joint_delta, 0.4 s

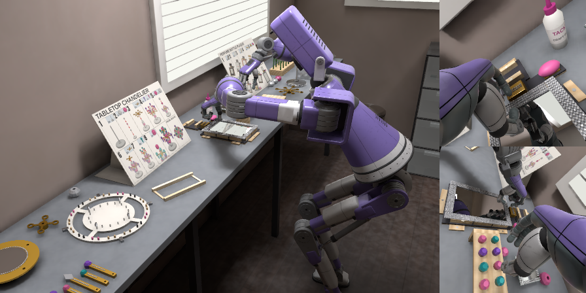R joints 141 85 -85 110 110 -72 -18, 472 -318 154, 0 0 -100, 70 71 0, 35, tips 15 22 125, 23 71 125, 6 72 126, -10 40 66. L joints 131 4 -95 79 61 -70 69, 608 -125 46, -1 0 -100, -97 22 1, 14, tips 17 -27 107, 17 -67 108, 6 -44 74, -10 -40 66. Torso joints 255. Base. Camera 76 1629 827, 25 -86 -45, -97 -26 -3

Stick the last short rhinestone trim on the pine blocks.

R499500500500500501499501t500499500i500499500r500500500 L478464490438501521476503t500502500i500498500m500500499r500499500 B500500500
